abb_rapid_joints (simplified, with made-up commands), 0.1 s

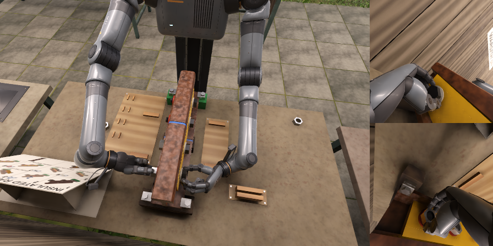R joints 56 25 -38 39 107 -83 106, 660 -64 113, 1 100 0, -28 0 -96, 34, tips 15 20 124, 26 70 125, 6 70 125, -14 43 57. L joints 28 12 0 53 120 -56 -29, 659 65 115, 1 -100 0, -97 -1 -25, 33, tips 19 -20 124, 26 -71 125, 6 -69 125, -14 -42 57. Torso joints 696. Base. Camera 840 87 795, -51 -8 -86, -15 99 0
T_ROB_R: MoveAbsJ [55.8,25.3,-38.4,39.2,106.9,-82.9,105.5], v10, fine, tool0;
T_ROB_R: g_MoveTo 33.8;
T_ROB_R: Set_thumb [15.1,19.8,123.7];
T_ROB_R: Set_index [25.6,69.8,124.6];
T_ROB_R: Set_middle [5.6,70.4,124.6];
T_ROB_R: Set_ring [-13.5,42.5,56.6];
T_ROB_L: MoveAbsJ [27.8,12.2,0.0,52.8,120.3,-56.1,-29.5], v10, fine, tool0;
T_ROB_L: g_MoveTo 33.4;
T_ROB_L: Set_thumb [19.1,-20.2,123.7];
T_ROB_L: Set_index [25.7,-70.8,125.0];
T_ROB_L: Set_middle [5.6,-69.5,124.6];
T_ROB_L: Set_ring [-13.5,-42.3,56.5];
Set_torso [696.1];
Set_base [0.0,0.0,0.0];

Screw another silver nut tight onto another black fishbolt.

T_ROB_R: MoveAbsJ [50.7,29.1,-37.9,50.0,105.6,-77.0,103.8], v500, fine, tool0;
T_ROB_R: g_MoveTo 39.6;
T_ROB_R: Set_thumb [15.1,15.8,123.7];
T_ROB_R: Set_index [25.6,74.8,124.6];
T_ROB_R: Set_middle [5.6,75.4,124.5];
T_ROB_R: Set_ring [-13.3,41.8,56.9];
T_ROB_L: MoveAbsJ [24.4,17.5,-8.6,63.3,115.6,-46.9,-7.3], v500, fine, tool0;
T_ROB_L: g_MoveTo 39.2;
T_ROB_L: Set_thumb [19.1,-16.2,123.7];
T_ROB_L: Set_index [25.7,-74.8,125.0];
T_ROB_L: Set_middle [5.6,-74.5,124.6];
T_ROB_L: Set_ring [-13.5,-42.3,57.5];
Set_base [0.1,0.0,0.0];
